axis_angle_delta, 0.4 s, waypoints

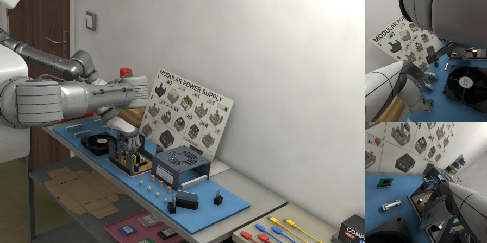R 597 57 31, -1 -13 -99, 49 -86 11, 0, tips 18 40 122, 19 61 124, 7 48 68, -11 47 61. L 635 259 109, 0 0 -100, -78 63 0, 44, tips 14 -21 134, 25 -81 136, 7 -81 136, -11 -43 71. Base. Camera -435 -1270 922, 64 65 -41, 74 -67 9

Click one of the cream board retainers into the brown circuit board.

right position: 0.1 0.0 0.0; thumb: 0.6 1.5 -0.7; index: 0.3 -1.4 -0.7; middle: 0.0 0.0 0.0; ring: 0.0 0.0 0.0
left position: 0.0 0.0 0.0; gripper: 4.4; thumb: 0.0 0.0 0.0; index: 0.0 -0.1 0.0; middle: 0.0 0.0 0.0; ring: 0.0 0.0 -0.1
